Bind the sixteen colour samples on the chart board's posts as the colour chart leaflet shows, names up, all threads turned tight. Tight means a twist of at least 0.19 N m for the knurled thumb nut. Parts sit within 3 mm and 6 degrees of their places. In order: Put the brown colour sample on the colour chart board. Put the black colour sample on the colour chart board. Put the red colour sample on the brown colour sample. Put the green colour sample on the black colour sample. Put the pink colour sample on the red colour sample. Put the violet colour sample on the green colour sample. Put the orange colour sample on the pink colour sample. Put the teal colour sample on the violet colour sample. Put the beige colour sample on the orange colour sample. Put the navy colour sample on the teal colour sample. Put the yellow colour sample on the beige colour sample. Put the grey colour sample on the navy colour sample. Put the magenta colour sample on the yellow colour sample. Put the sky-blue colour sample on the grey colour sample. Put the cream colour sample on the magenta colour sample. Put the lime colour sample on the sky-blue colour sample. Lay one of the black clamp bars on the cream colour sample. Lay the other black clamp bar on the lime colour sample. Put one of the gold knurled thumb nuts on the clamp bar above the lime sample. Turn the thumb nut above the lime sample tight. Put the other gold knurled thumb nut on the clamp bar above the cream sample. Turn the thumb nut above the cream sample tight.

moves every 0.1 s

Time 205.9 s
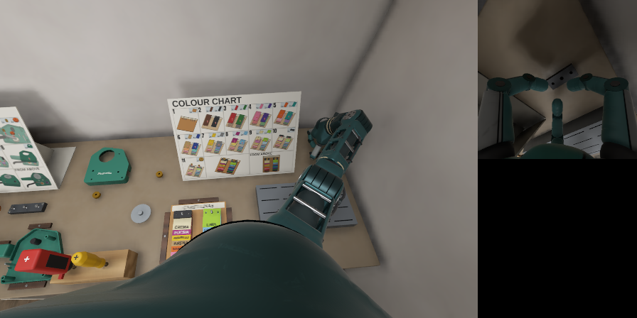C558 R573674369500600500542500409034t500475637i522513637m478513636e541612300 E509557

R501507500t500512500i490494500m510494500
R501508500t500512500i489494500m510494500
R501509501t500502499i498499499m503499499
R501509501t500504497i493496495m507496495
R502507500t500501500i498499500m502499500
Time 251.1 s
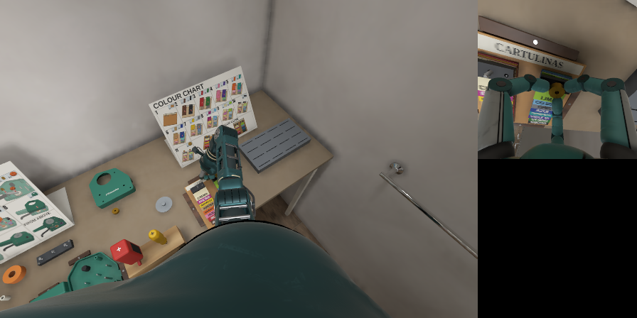C558 R476700356509599505587489549027t500477636i518511636m482510636e493629297 E509557

R500499501500440500500m499501500
R499499500499440500500m499501500
R499499500499440500500
R499500500500440500500
R499500500500440499500
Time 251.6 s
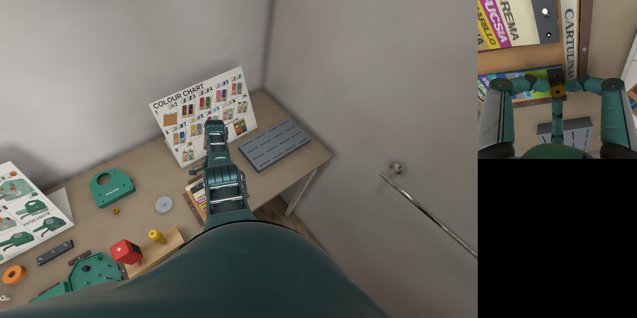C558 R476700357499599510494490599028t500477637i519511636m481511636e487619307 E509557

R499500500500440499500i501500500
R499500500500440500500
R499500500500440500500
R499500500501440499500
R499500500501440499500
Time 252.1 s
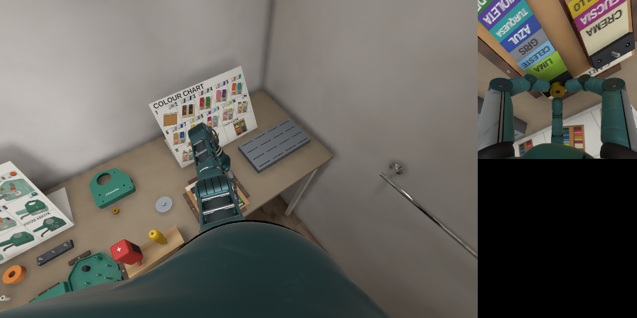C558 R475700357490599504408490539028t500477637i519511636m481511636e483625300 E509557

R499500499500440500500
R500500499500440500500
R500501499501440500500
R500500499501439500500
R500500499500440500500
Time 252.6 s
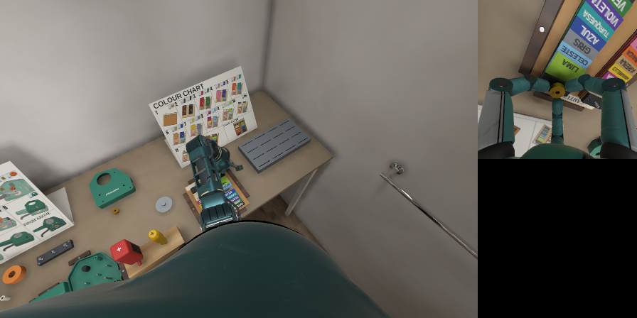C558 R475700356493599493425490435028t500478637i519511636m481511636e486636286 E509557

R501500499500441500500
R501500499501443501500
R501500500501458501500
R501500501501481500500
hold
